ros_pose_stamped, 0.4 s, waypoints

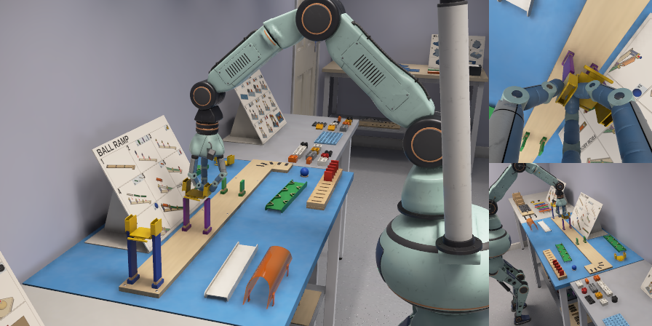R 535 -16 147, 2 0 -100, 100 -3 2, 9, tips 0 -17 147, 9 7 144, -6 6 146. Base. Camera -7 1372 679, 28 -91 -30, -95 -30 2
pose: {position: {x: 0.5345, y: -0.0156, z: 0.1466}, orientation: {x: 0.718, y: 0.696, z: 0.010, w: 0.006}}
gripper: {position: 0.0091}
thumb: {thumb_x: 0.0000, thumb_y: -0.0173, thumb_z: 0.1469}
index: {index_x: 0.0093, index_y: 0.0067, index_z: 0.1437}
middle: {middle_x: -0.0064, middle_y: 0.0062, middle_z: 0.1458}
base: {forward: 0.0000, left: 0.0000, turn_left: 0.000}

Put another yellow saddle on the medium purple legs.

pose: {position: {x: 0.5335, y: -0.0161, z: 0.1408}, orientation: {x: 0.718, y: 0.696, z: 0.010, w: 0.007}}
gripper: {position: 0.0006}
thumb: {thumb_x: 0.0000, thumb_y: -0.0092, thumb_z: 0.1436}
index: {index_x: 0.0074, index_y: 0.0038, index_z: 0.1421}
middle: {middle_x: -0.0021, middle_y: -0.0022, middle_z: 0.1418}
base: {forward: -0.0001, left: -0.0001, turn_left: 0.000}
